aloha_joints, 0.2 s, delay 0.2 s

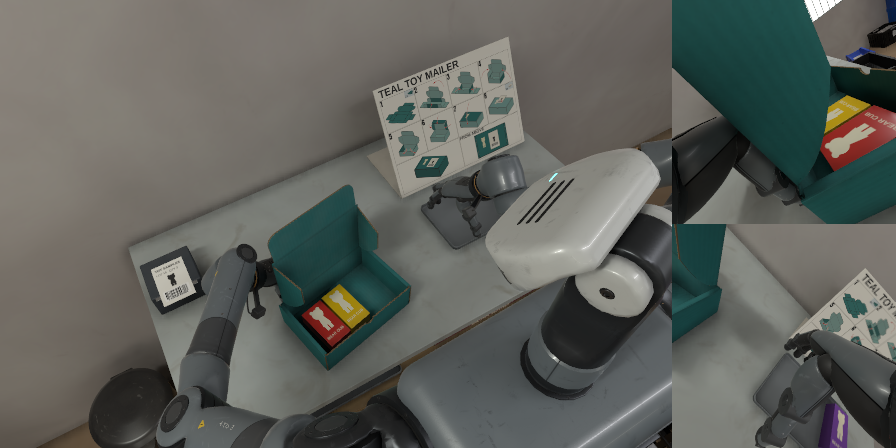R joints 44 85 -81 118 32 -37 67, 512 -293 123, -9 -4 -99, 98 15 -10, 96, tips 17 -19 118, 30 113 120, 6 113 121, -19 114 118. L joints 39 38 -49 72 107 -51 -67, 575 83 55, -3 -28 -96, -21 94 -27, 85, tips 17 4 124, 28 -97 125, 6 -97 125, -13 -41 67. Torso joints 748. Base. Camera -31 251 1074, 56 -25 -79, -48 -87 -7
[0.677, 0.665, -0.863, 1.264, 1.860, -0.898, -1.168, 0.89, 0.017, 0.004, 0.124, 0.028, -0.097, 0.125, 0.006, -0.097, 0.125, -0.013, -0.041, 0.067, 0.762, 1.481, -1.422, 2.067, 0.560, -0.647, 1.176, 1.00, 0.017, -0.019, 0.118, 0.030, 0.113, 0.120, 0.006, 0.113, 0.121, -0.019, 0.114, 0.118, 0.748, 0.000, 0.000, 0.000]

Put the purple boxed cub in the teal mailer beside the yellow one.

[0.677, 0.664, -0.863, 1.264, 1.859, -0.898, -1.168, 0.88, 0.017, 0.004, 0.123, 0.029, -0.098, 0.124, 0.006, -0.097, 0.124, -0.013, -0.041, 0.067, 0.756, 1.554, -1.443, 1.864, 0.635, -0.445, 1.076, 1.00, 0.017, -0.020, 0.118, 0.030, 0.112, 0.119, 0.006, 0.113, 0.121, -0.019, 0.114, 0.118, 0.748, 0.000, 0.000, 0.000]
